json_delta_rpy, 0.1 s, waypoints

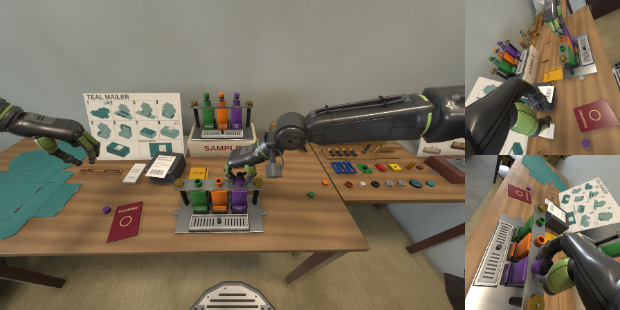R 404 -21 144, 1 0 -100, 31 95 0, 23, tips 15 26 124, 24 64 125, 7 65 125, -10 43 56, -22 42 51. L 399 399 237, 0 -1 -100, -47 88 -1, 14, tips 15 -32 124, 23 -61 126, 7 -61 125, -10 -40 66, -21 -39 59. Base. Head 0 43. Camera 104 2 530, 73 0 -68, 0 -100 0

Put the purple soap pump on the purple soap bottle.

{"right": {"position": {"x": -2.0, "y": 0.0, "z": 0.0}, "rotation": {"roll": -0.1, "pitch": 0.5, "yaw": -20.0}, "grip": 0.08, "thumb": {"thumb_x": 2.9, "thumb_y": 28.2, "thumb_z": -10.1}, "index": {"index_x": -2.2, "index_y": -13.6, "index_z": -4.6}, "middle": {"middle_x": -1.1, "middle_y": -12.3, "middle_z": -4.9}, "ring": {"ring_x": -0.2, "ring_y": -0.5, "ring_z": 0.5}, "little": {"little_x": 0.4, "little_y": 0.0, "little_z": 0.0}}, "left": {"position": {"x": 0.2, "y": 0.0, "z": -0.2}, "rotation": {"roll": 0.1, "pitch": 0.0, "yaw": 0.0}, "thumb": {"thumb_x": 0.0, "thumb_y": -0.2, "thumb_z": 0.0}, "index": {"index_x": -0.2, "index_y": -0.6, "index_z": -0.3}, "middle": {"middle_x": 0.0, "middle_y": -0.5, "middle_z": -0.7}, "ring": {"ring_x": 0.0, "ring_y": -0.1, "ring_z": 0.1}, "little": {"little_x": 0.2, "little_y": 0.1, "little_z": -0.1}}, "base": {"forward": 0.0, "left": 0.1, "turn_left": 0.0}, "head": {"pan": 0.1, "tilt": 0.0}}
